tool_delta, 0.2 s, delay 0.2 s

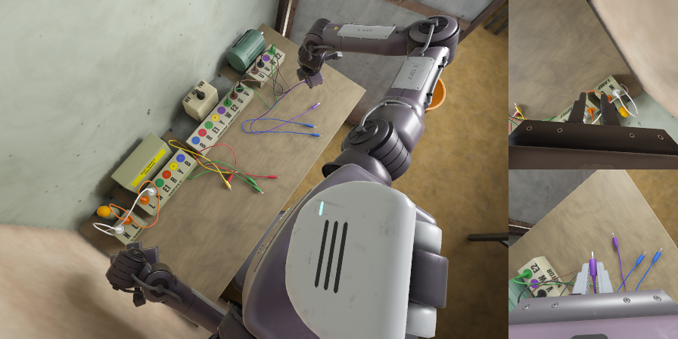R 247 956 597, 17 96 21, 40 13 -91, 12. L -283 888 -25, -17 98 12, -97 -15 -17, 24. Base. Camera 1939, 4 97 25, 100 -5 0

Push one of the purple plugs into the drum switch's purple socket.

R489499396509465520489 L500500500 B500500500
